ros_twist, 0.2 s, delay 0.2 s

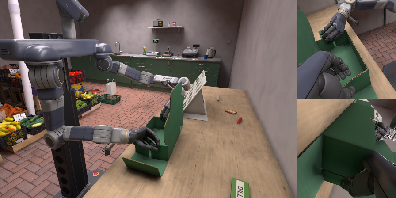R 522 -129 60, 90 -2 -43, 3 100 3, 0, tips 14 41 124, 21 53 125, 3 54 126, -13 46 121, -28 49 110. L 494 129 81, -36 -9 -93, 3 99 -11, 24, tips 15 -28 124, 21 -66 125, 4 -67 125, -13 -67 122, -27 -69 109. Base. Camera 672 -700 503, -29 89 -34, 95 31 1

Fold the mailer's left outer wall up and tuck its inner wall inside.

right_twist: {linear: {x: 0.000, y: 0.000, z: 0.000}, angular: {x: 0.00, y: 0.00, z: 0.00}}
right_gripper: {position: 0.000}
right_thumb: {thumb_x: 0.000, thumb_y: 0.000, thumb_z: 0.000}
right_index: {index_x: 0.000, index_y: 0.000, index_z: 0.000}
right_middle: {middle_x: 0.000, middle_y: 0.000, middle_z: 0.000}
right_ring: {ring_x: 0.000, ring_y: 0.000, ring_z: 0.000}
right_little: {little_x: 0.000, little_y: 0.000, little_z: 0.000}
left_twist: {linear: {x: 0.022, y: 0.064, z: 0.073}, angular: {x: -0.13, y: -0.18, z: 0.25}}
left_gripper: {position: 0.050}
left_thumb: {thumb_x: 0.000, thumb_y: 0.020, thumb_z: 0.000}
left_index: {index_x: 0.000, index_y: -0.025, index_z: 0.000}
left_middle: {middle_x: 0.000, middle_y: -0.025, middle_z: 0.000}
left_ring: {ring_x: 0.000, ring_y: -0.025, ring_z: 0.000}
left_little: {little_x: 0.000, little_y: -0.025, little_z: 0.000}
cmd_vel: {linear: {x: 0.000, y: 0.000}, angular: {z: 0.00}}
